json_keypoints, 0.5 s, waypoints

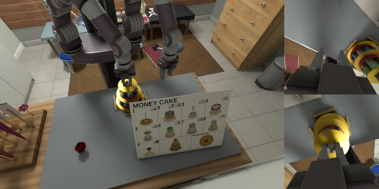R 377 84 176, 0 0 -100, -14 -99 0, 24. L 372 301 175, 0 -1 -100, 34 -94 1, 44. Base. Camera 868 65 725, -58 11 -81, 23 97 -3
{"right": {"points": [377.1, 84.2, 296.4, 379.7, 105.7, 176.3, 373.6, 61.8, 176.5]}, "left": {"points": [371.9, 302.0, 294.9, 383.1, 271.0, 175.2, 361.3, 331.1, 174.7]}, "base": [0.0, 0.0, 0.000]}

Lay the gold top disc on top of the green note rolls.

{"right": {"points": [377.5, 84.0, 296.3, 379.8, 112.8, 176.0, 371.5, 53.0, 176.7]}, "left": {"points": [372.0, 301.7, 294.9, 383.2, 270.8, 175.2, 361.3, 330.9, 174.7]}}
